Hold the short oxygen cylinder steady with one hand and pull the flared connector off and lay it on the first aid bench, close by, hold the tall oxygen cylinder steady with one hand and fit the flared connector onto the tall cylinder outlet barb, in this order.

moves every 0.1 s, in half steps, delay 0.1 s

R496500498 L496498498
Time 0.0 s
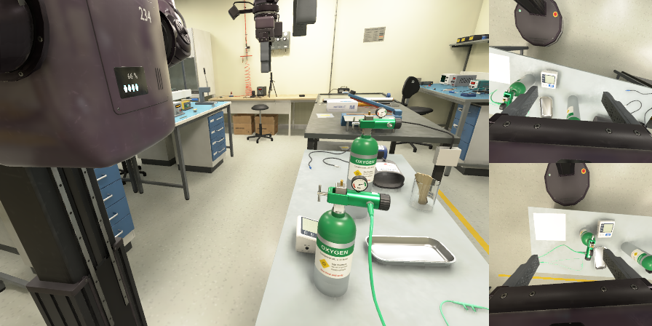C522 R519491340500600500516500599110e474424279 L515505436500600500516500599110e441429455

B500500504
B502501513
B504502525
B505503538
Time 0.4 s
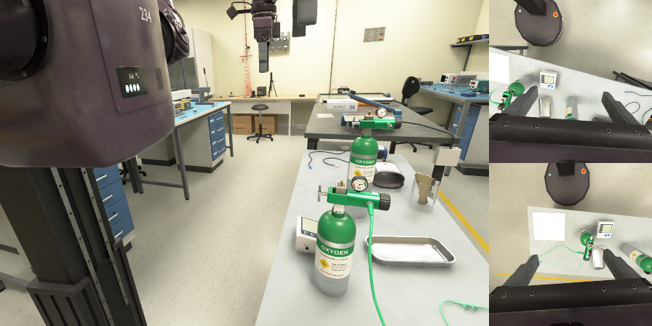C522 R519491343500600500513500599110e476424280 L513505438500600500513500599110e439429455

B506504549
B507505558
B508506566
B509507571
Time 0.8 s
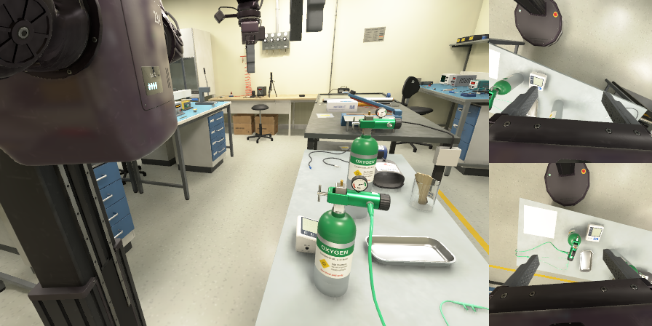C522 R523491360500600500498500600110e489424289 L502505453500600500497500600110e428429458

B510507574
R498498497 B510506575
B509506573
B508506569
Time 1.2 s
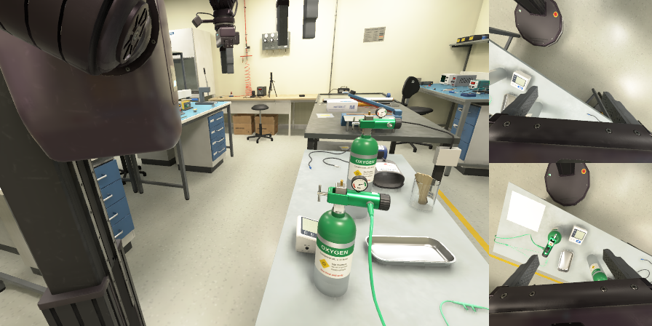C522 R524491384500600500475500597110e506424308 L482505471500600500475500597110e409429458

B508506563
B507505556
B506504546
B504503534
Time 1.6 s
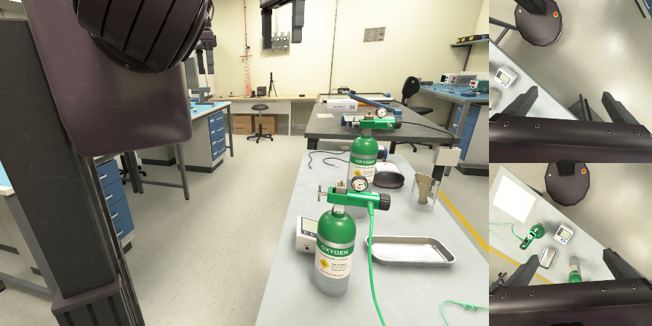C522 R520491404500600500457500590110e517424326 L463505481500600500457500590110e392429454

B503502522
B501500509
hold
hold
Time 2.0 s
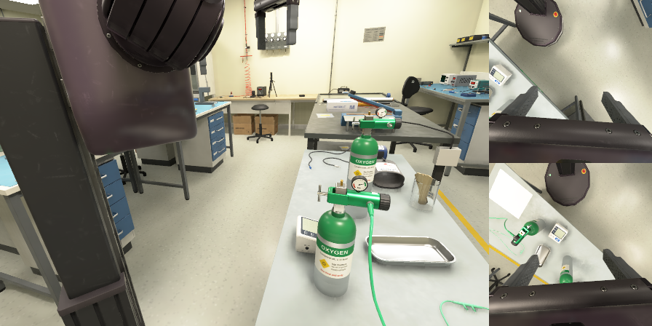C522 R519491409500600500452500588110e521424333 L457505483500600500452500588110e387429452

hold
hold
L498500501
hold
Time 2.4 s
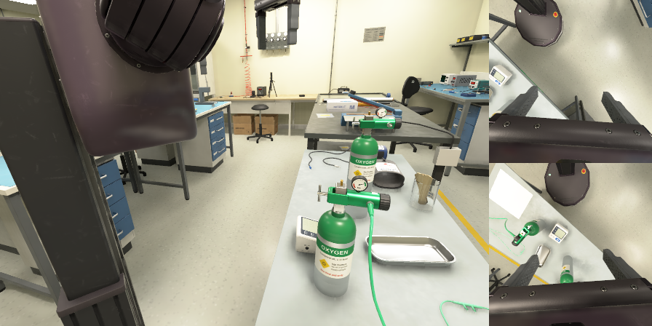C522 R519491409500600500453500588110e520424333 L458505483500600500453500588110e387429452

hold
hold
hold
L501500497500502500500
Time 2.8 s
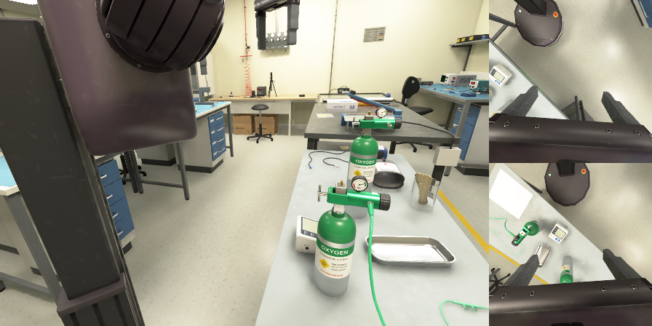C522 R519491409500600500453500588110e521424333 L458505483500600500453500588110e387429452

L504508500498506497500
L513518501493510493500
L522526501491516489500
L529536501490522485500
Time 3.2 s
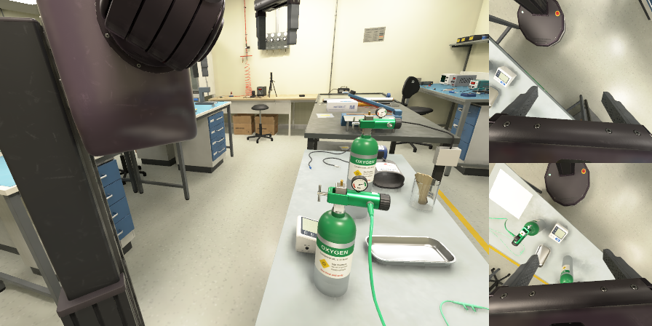C522 R519491409500600500453500588110e520424333 L460508484503600496458505591110e387430455

L538546500487528480500
L547552496485532476500
L555560489485534472500
L560568483486534466500e502560556
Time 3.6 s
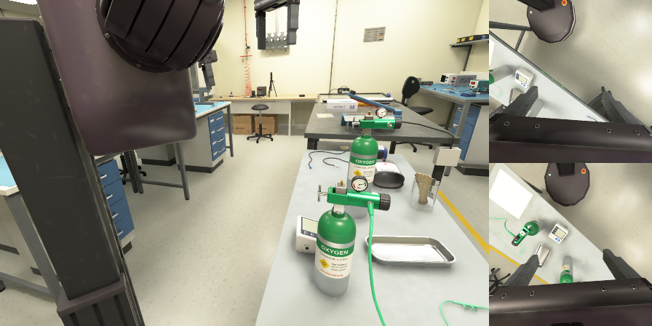C522 R519491409500600500453500588110e521424333 L469519484517597483481520596110e386438465

L568572476484534460500e502568556
L572572469485532457500
L576572459486530455500
L580572450487528454500
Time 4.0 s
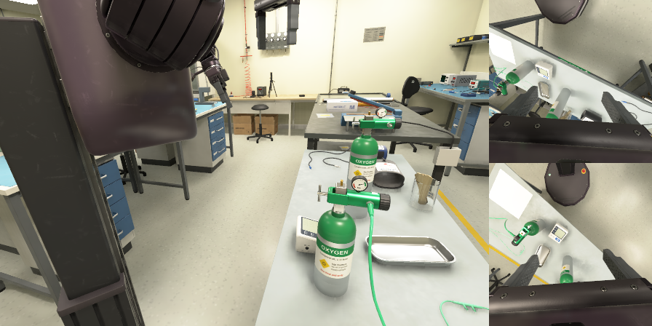C522 R519491409500600500453500588110e521424333 L485535479538586465514532594110e387453477

L579570441489524453500
L576566433489518453500
L573560428490512454500
L568552424491508456500
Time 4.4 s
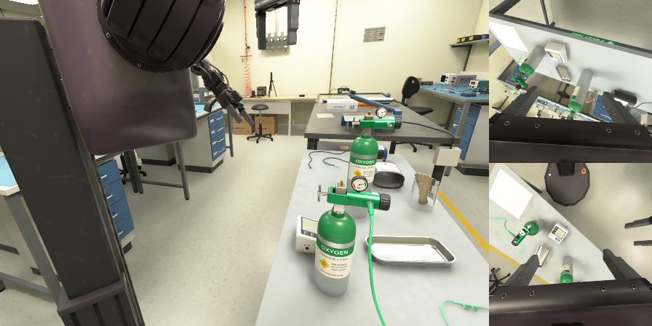C522 R519491409500600500453500588110e521424333 L502551466557565450540531586110e391473487

L564546422493504459500
L557540422496502464500e527594505
L549534424497500469500e528584499
L542526428496498472500e526572496
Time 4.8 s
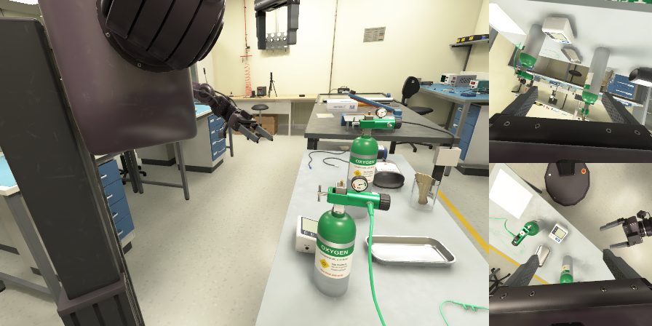C522 R519490409500600500453500588110e521424333 L516561450571544445551522583110e396495490

L533522436497496476500
L527516445498494482500
L520512452499496487500
L513508461498498489500
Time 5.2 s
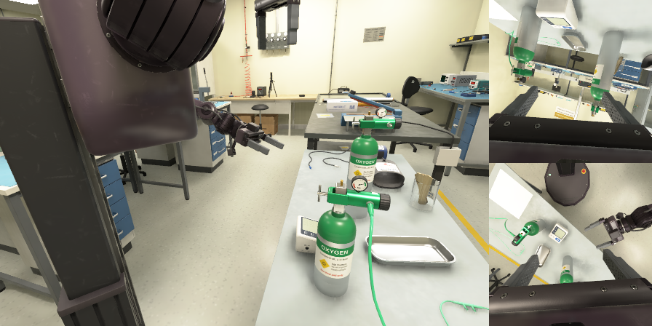C522 R519491409500600500453500588110e521424333 L523566437579530446552515584110e401509488

L509504473498498494500e512520497
L503502486501498497500
hold
hold
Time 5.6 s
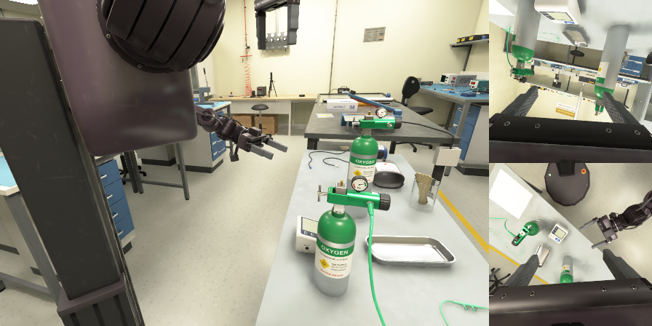C522 R519491409500600500453500588110e520424333 L525567433581527447551513585110e403514487

hold
hold
L500498496
L498496494
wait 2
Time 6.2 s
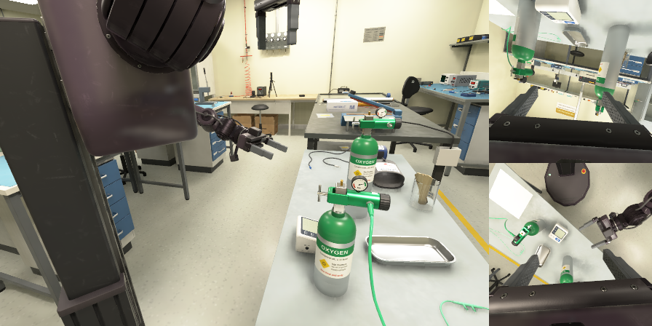C522 R519491409500600500453500588110e520424333 L525567432580527447551513585110e403514487

R500500496500496500460 L500500496500500500460
R500502493500488500460e493492497 L498500494500500500460
R501506490500478500460e485488491 L498500489499500498460
R503508486501470502500e480486487 L499498484
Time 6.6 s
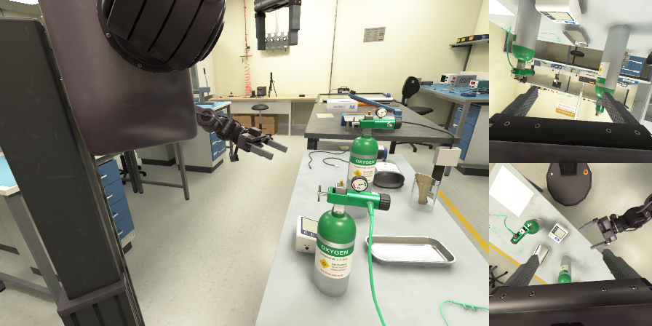C522 R519491409500600499447500585110e520423333 L525567432581527447551513585110e403514487

R504508483499466503460e480486487 L499498479501498497500
R504508483498464501460e487490491 L501498478501498497460
R504510483498464501460e496496493 L499500477501498497473
R504510483499462503461e498498494 L498500475501498497500
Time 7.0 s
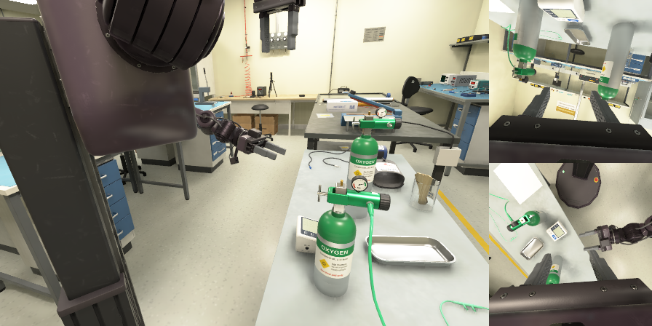C522 R520493406499600498427500568058e516420329 L525567428582525448551513585062e403516486

R504510483498462501500 L500500474
R504510483498462501500 L500500474501498497500
R504508483498462501500 L499498472500498496500
R504508483498462501500 L499498472
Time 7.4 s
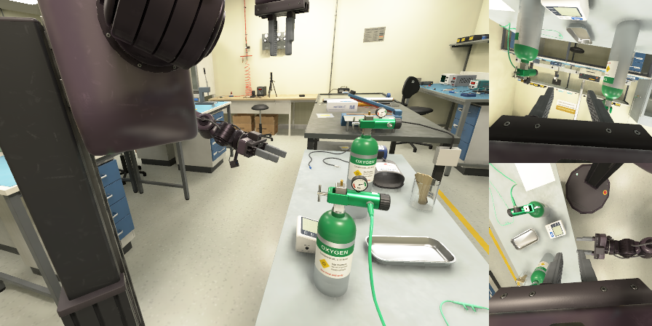C522 R521496403498600497410500544026e516420327 L525567423583523449550512586056e403519485

R504510483500464500500 L499500472501498497500
R505510485500464500500 L500500474501498497500
R507510484498462501500 L500500474500498496500
R507510484497462499500 L500500474
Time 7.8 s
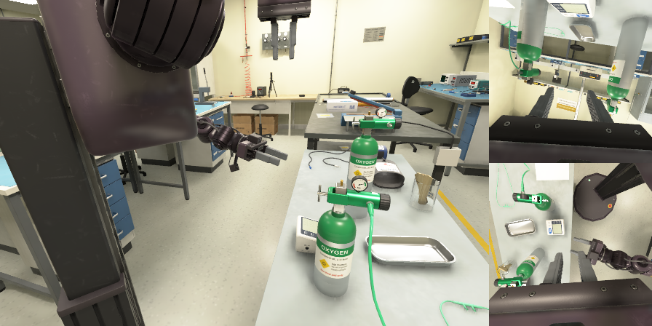C522 R522498400499600495401500516026e515420325 L526567417584521450549510586056e404522483

R504510483497464499500 L500500474501498497500
R504510483498462501500 L499500472501498497500
R504510483498462501500e510506496 L499500472501498497500
R505508485499464498500e512508497 L499498472500498496500
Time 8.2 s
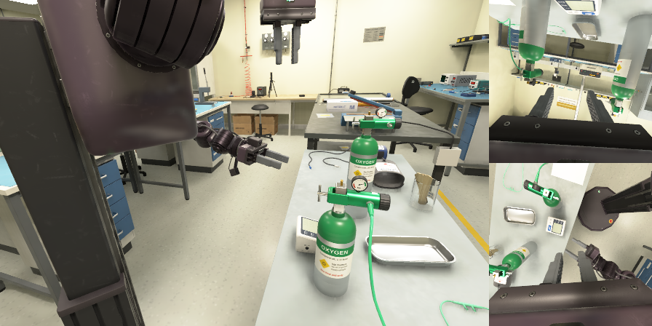C522 R524500397500600493401499487026e514419324 L526567412585519451548509587056e405526481

R507510484499464498500 L500498474
R505510482497462499500 L500498474
R505510482497462499500 L500500474501498497500
R505510485499462498500 L499500472500498496500
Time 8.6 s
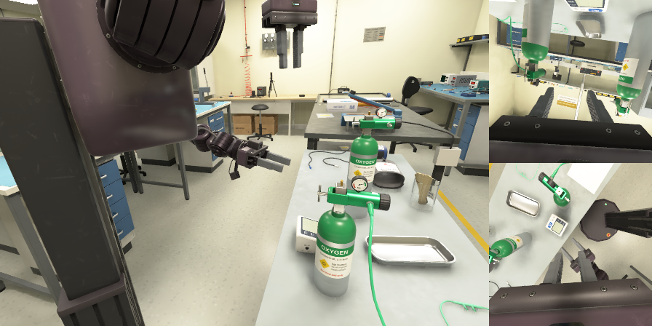C522 R525503395503600492409499459026e515420323 L526567407586517452547509588056e405530478

R507510484499462498500e510506494 L499500472
R507512481499464498500e522512493 L502498473501498497500
R507514481499464498500e518510491 L503500475501498497500
R507512481499462498500e505504490 L502500473501498497500
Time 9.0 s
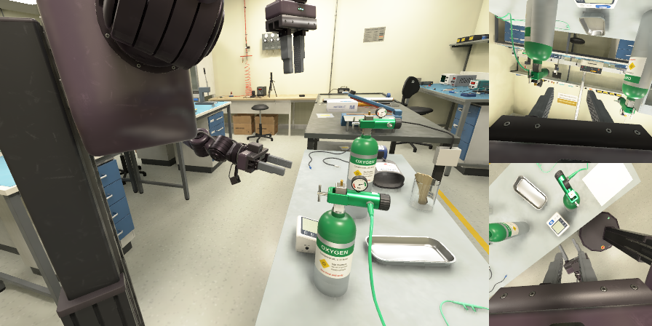C522 R527506392506600493424500435026e517421321 L526567401587515453546507588056e406534475

R507512481497462499500e500500488 L500498474501498497500
R507514481499462498500e510506489 L498498475501498497500
R507516481499462498500e521514484 L498500475501498497500
R509516480499464498500 L502500473501498497500
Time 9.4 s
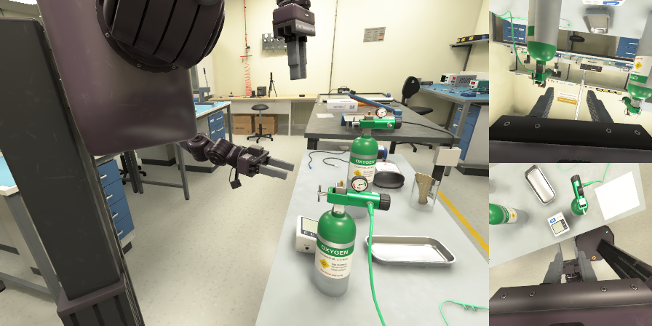C522 R529509388509599494447499415026e518422318 L527567396588513454545506589056e407538472

R511516479499464498500 L503498475501498497500
R509516477499462498500 L500498474501498497500
R509518477499462498500e518516477 L500498474501498497500
R511520476501462497500e524522475 L500498474501498497500
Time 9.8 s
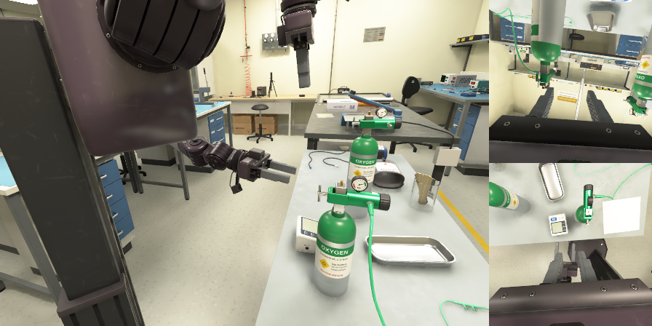C522 R532513384512599496473499404026e521424313 L528567390589512456544505590056e408541468

R512522474501464497500 L503498475501498497500
R512522474499464498500 L503498475501498497500
R512522474499462498500 L501498476501498497500
R513524473501462497500e524530466 L501498476501498497500
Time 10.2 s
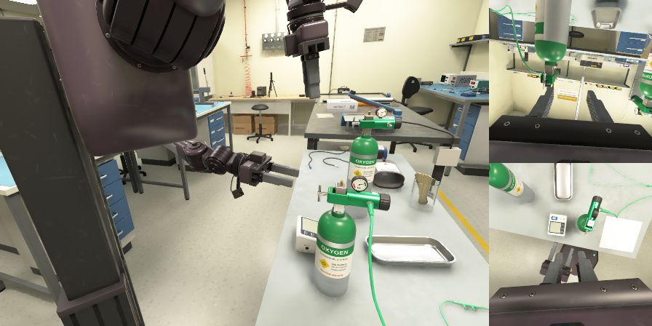C522 R535518378514599499502499400026e524427307 L528567385590510457543504590056e410545464

R514526470501462497500e526536462 L501498476
R515528467501464497500e514530463 L501498476499498498500
R516530466501464497500e512532459 L503498475500498496500
R518532465501462497500e519546455 L501498476501498497500
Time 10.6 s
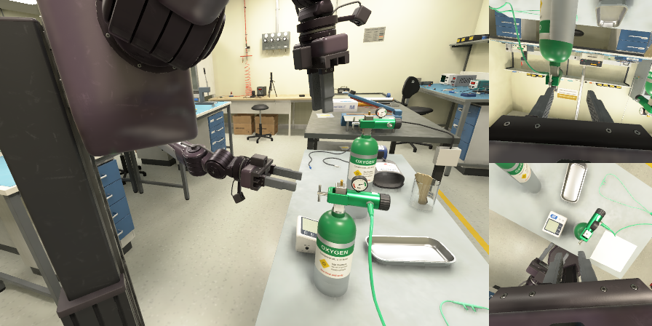C522 R539524372515599504530499405026e528434298 L529567380591508458542503591056e411548460

R519536462501462497500e517550452 L501498476501498497500
R521538458501462497500 L501496476501498497500
R521540458501462497500 L502496477501498497500
R520540457501462497500e505566445 L502496477501496497500
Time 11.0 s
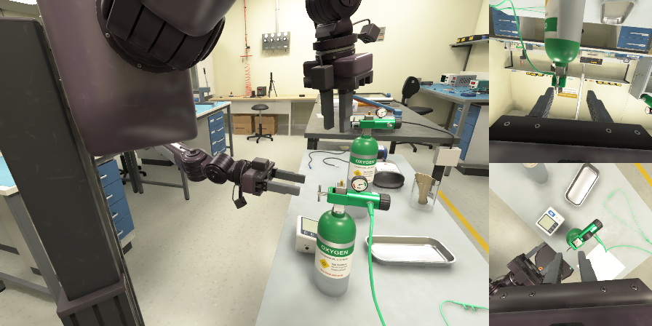C522 R544533363515598509556499417026e531444287 L530566374591507460540502592056e412551455

R520540457501462497500e501572445 L502498477
R523540457501462497500e494574445 L503498475502498499500
R523540457501462497500e488578446 L502496477501498497500
R520540457502462499500e481578451 L501496483
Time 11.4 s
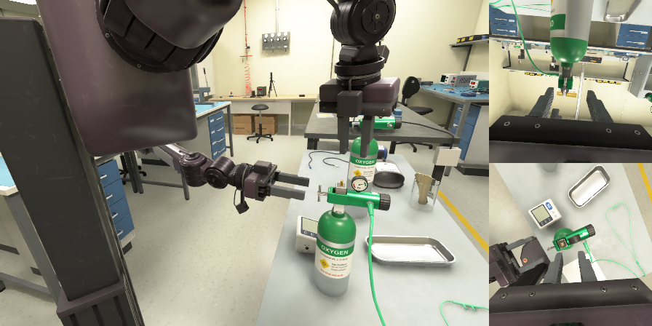C522 R549542354513598514578499437026e530460274 L531566369592506462538501592056e414554450

R519538459500464500500e480566461 L500496486
R518534465501468497500e478556469 L501498490500498500500
R512524474501476497500e482544478 L498498494
R504514483499486498500 L498498497
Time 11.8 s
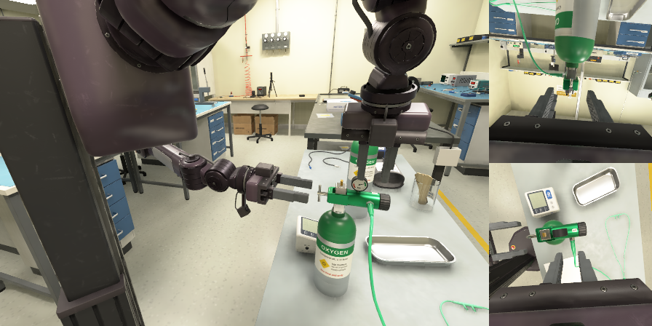C522 R554550345509598518591499459026e526475264 L532566366593505463537501593056e415555446

R501506494500494500500 L497498499501500497500
R498500501500498500500
L497498502500500500500
hold
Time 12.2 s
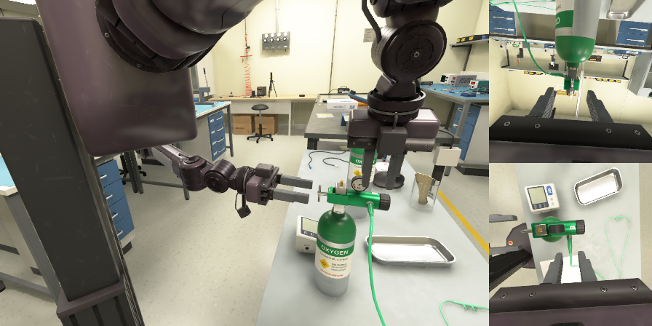C522 R554552344509598518593499463026e524478263 L532566366593505463537500593056e415556445

hold
L497500499
hold
R497496502
R495496503
hold
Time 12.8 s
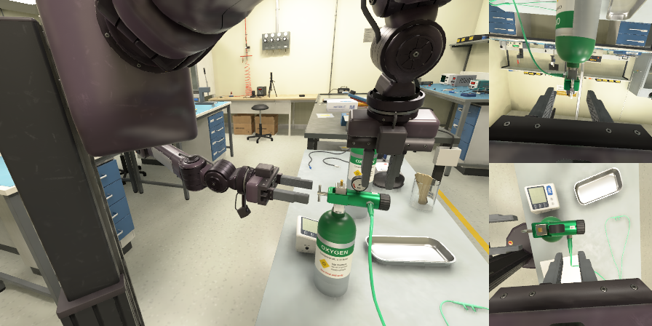C522 R554552344509598518593499463026e524478263 L532566365593505463537500593056e415556445

hold
R497498499
hold
R498504501 L502498499
R498516504 L511498498
R501534509 L526500493
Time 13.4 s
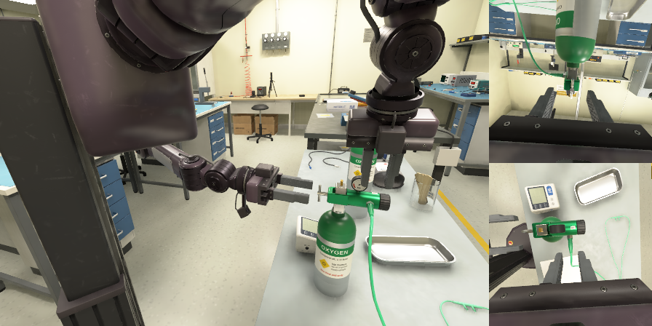C522 R554552344509598518593499463026e524478263 L533566365593505463537500593056e416556445

R503554512500502500500e518506514 L544500487
R503558512e518512514 L557502481
R504548510e515510509 L562502475500502500500
R502530506e510508508 L552502477
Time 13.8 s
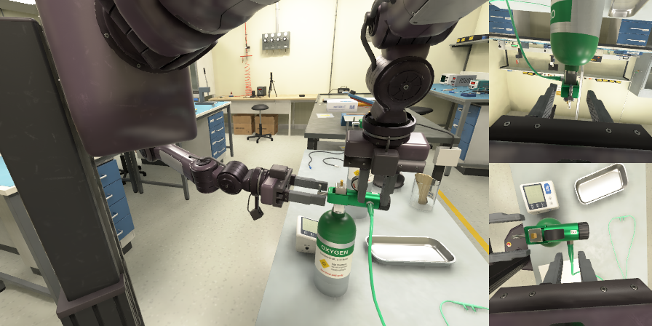C522 R555563346508598518593499462026e528479265 L542566362593505463537500593056e423558441

R497516502e506506506 L534500486
R495504503 L517498494
L507496496
L502500499
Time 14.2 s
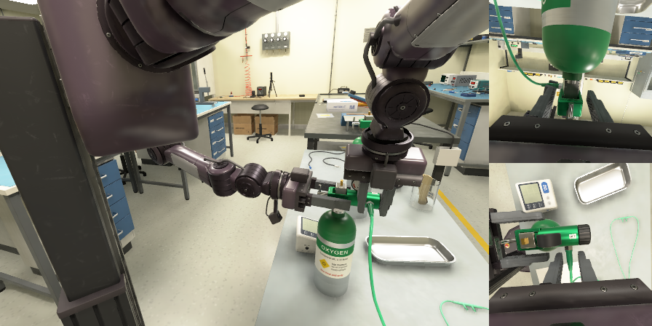C522 R556567347509598518593499462026e529481266 L551566359592505462538500593056e431558436

hold
hold
hold
hold
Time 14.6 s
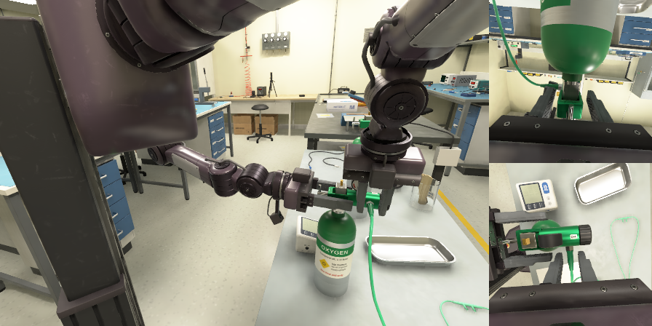C522 R556567347509598518593499462026e529481266 L552567358592505462538500593056e431559435

hold
hold
L495498503
hold
hold
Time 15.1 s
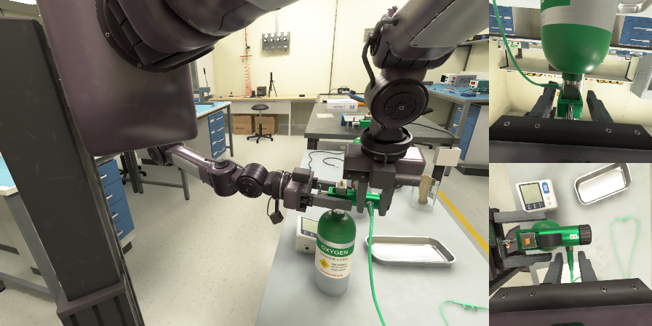C522 R556567347509598518593499462026e529481266 L552567359592505462538500593056e431558436

hold
R498500501499500498474 L497498502500500500460
L497498502500500500460
R496498500 L497498502500500500460
hold
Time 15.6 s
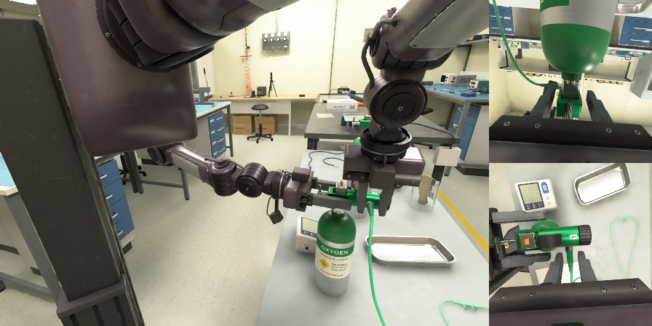C522 R556568347509598518593498462017e529480267 L552567359592505462538500593048e431558436

L497498499500500500460
hold
hold
R496498498
R493498493
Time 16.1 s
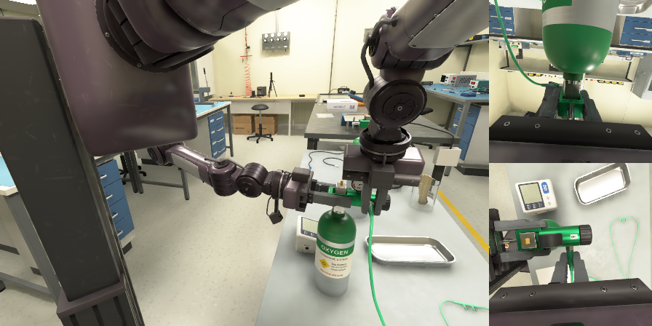C522 R556567347509598518593498462009e529481267 L552567358592505462538500592033e431558436

R491498486
R489498479
R485498472
R483498466
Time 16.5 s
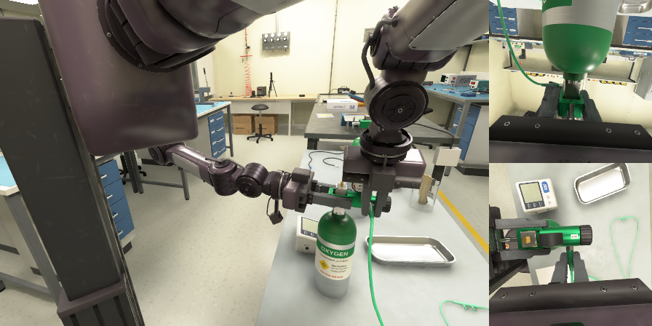C522 R555568345510598519593498462009e526482264 L551567357591505459541500591033e431558436

R482498464
R484498467
R489498483
R493498488
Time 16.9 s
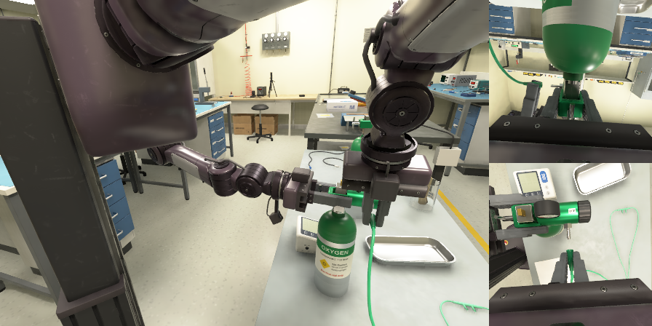C522 R552567338509598518593498462009e520485259 L552566358592505462538500592033e431558436

R495498492
R495498496
hold
hold
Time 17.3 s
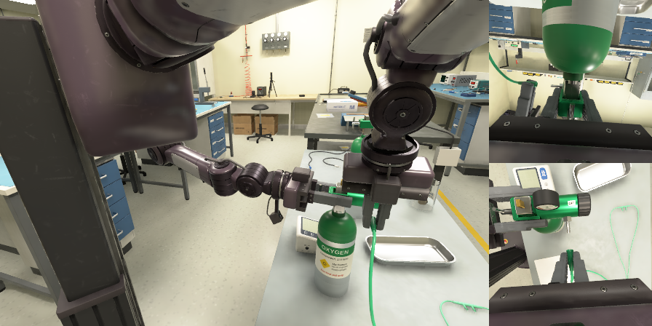C522 R551567336509598518593498462009e518486258 L552566358592505462538501592033e431558436

hold
hold
hold
hold
